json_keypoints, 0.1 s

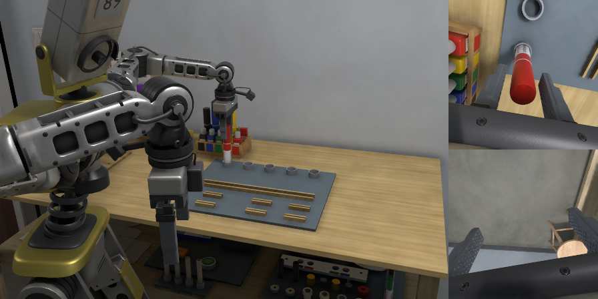R 301 -364 1127, 0 0 -100, 0 100 0, 110. L 325 530 950, 0 -1 -100, -30 -95 1, 43. Base. Camera 423 -987 1524, -7 92 -38, 100 6 -4
{"right": {"points": [301.4, -363.9, 1247.4, 301.4, -428.9, 1127.4, 301.4, -298.9, 1127.4]}, "left": {"points": [325.2, 530.7, 1070.4, 315.4, 500.1, 950.6, 334.5, 560.0, 950.2]}, "base": [0.0, 0.0, 0.000]}

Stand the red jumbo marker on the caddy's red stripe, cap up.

{"right": {"points": [301.3, -363.9, 1247.4, 301.4, -428.9, 1127.4, 301.4, -298.9, 1127.4]}, "left": {"points": [325.1, 530.6, 1070.3, 315.8, 500.4, 950.3, 334.9, 560.2, 950.2]}, "base": [-0.2, 0.0, 0.000]}
